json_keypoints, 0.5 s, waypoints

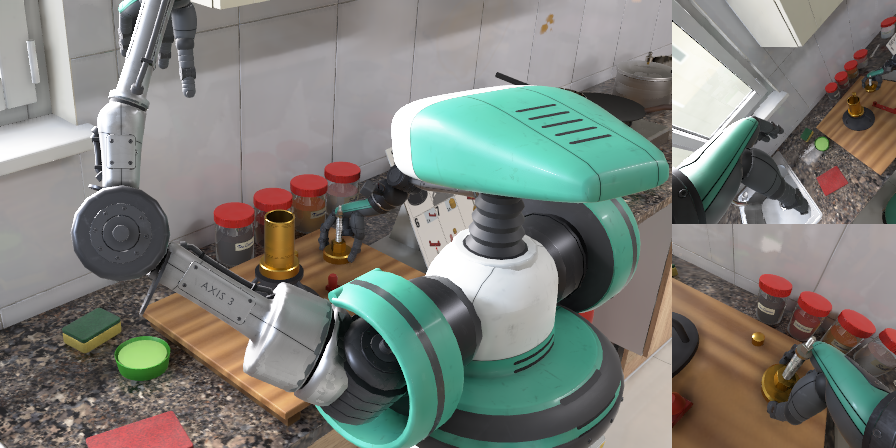R 629 -385 63, -2 32 -95, 100 8 0, 59, tips 15 13 125, 24 86 126, 6 87 125, -10 41 60, -21 40 55. L 402 182 634, 0 -1 -100, -96 29 0, 96, tips 15 12 123, 21 -106 124, 4 -106 125, -13 -107 122, -28 -104 102. Base. Camera -456 780 972, 61 -64 -47, -71 -70 4
{"right": {"points": [632.0, -424.1, 176.1, 589.9, -388.2, 62.5, 668.3, -382.1, 62.7], "thumb": [15.1, 13.2, 124.6], "index": [24.1, 86.1, 125.8], "middle": [6.5, 87.5, 125.0], "ring": [-9.6, 40.5, 60.2], "little": [-20.9, 39.6, 55.0]}, "left": {"points": [401.6, 183.3, 754.2, 346.2, 199.0, 633.9, 457.1, 164.9, 634.4], "thumb": [15.1, 12.0, 123.1], "index": [21.1, -105.7, 124.2], "middle": [4.0, -106.2, 125.3], "ring": [-12.5, -106.9, 121.5], "little": [-28.1, -104.4, 102.2]}, "base": [0.0, 0.0, 0.000]}

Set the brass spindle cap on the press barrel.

{"right": {"points": [631.5, -415.5, 206.8, 595.0, -380.1, 93.5, 658.3, -373.5, 93.1], "thumb": [17.1, 40.0, 118.7], "index": [22.8, 71.6, 124.9], "middle": [6.5, 70.5, 122.0], "ring": [-9.6, 41.0, 57.5], "little": [-21.0, 40.2, 52.8]}, "left": {"points": [401.8, 182.9, 754.2, 346.4, 198.6, 634.0, 457.3, 164.5, 634.4]}, "base": [0.1, 0.0, 0.000]}
